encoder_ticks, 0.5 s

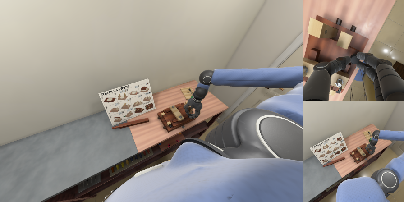R joints 95 96 -118 131 -73 -15 -73, 377 -568 981, 0 0 -100, -96 -27 0, 15, tips 0 -19 176, 15 18 178, -15 20 178. Torso joints 890. Base. Head -30 49. Camera 121 -50 1703, 57 -32 -75, -50 -87 -1
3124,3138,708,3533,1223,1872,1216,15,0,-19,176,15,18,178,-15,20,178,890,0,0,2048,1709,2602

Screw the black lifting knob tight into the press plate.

3098,3136,732,3533,1226,1874,1441,20,0,-21,176,15,21,178,-15,23,178,890,0,0,2048,1709,2602
